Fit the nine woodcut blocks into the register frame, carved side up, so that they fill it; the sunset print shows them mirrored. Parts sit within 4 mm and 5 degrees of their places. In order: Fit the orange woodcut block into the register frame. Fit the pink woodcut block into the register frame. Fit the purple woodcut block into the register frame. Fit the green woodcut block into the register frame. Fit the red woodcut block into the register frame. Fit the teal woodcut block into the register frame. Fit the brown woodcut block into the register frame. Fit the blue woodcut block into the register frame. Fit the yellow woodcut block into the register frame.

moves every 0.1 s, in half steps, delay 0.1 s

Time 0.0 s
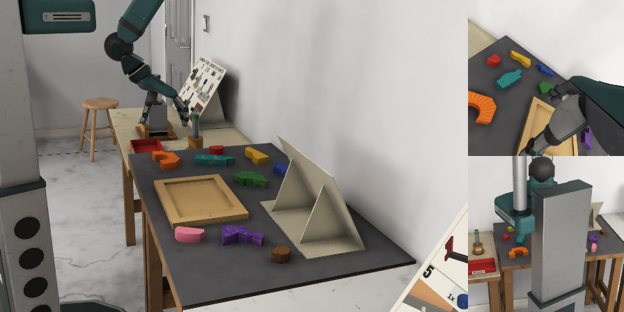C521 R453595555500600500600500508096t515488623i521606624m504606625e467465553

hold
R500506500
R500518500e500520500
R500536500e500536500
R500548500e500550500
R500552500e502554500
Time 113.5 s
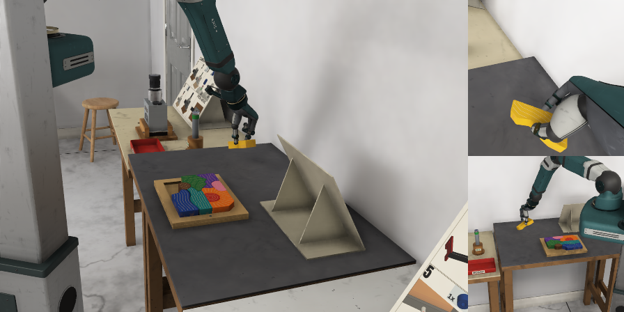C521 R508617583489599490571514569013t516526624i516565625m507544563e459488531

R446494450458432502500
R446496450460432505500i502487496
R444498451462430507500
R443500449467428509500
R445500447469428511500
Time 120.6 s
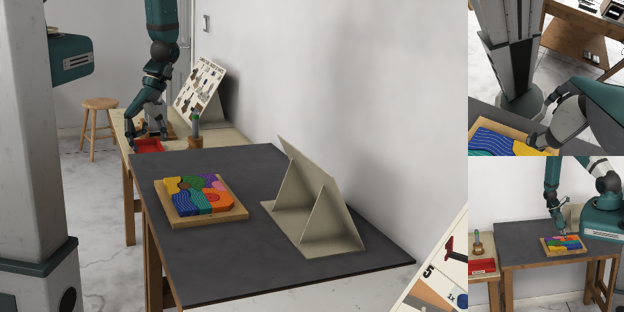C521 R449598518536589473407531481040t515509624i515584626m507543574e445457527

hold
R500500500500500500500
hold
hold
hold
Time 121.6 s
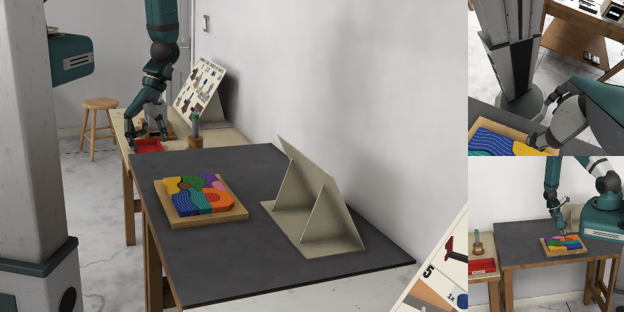C521 R449598517535590473407531480040t515509624i515584626m507543574e445457527

done
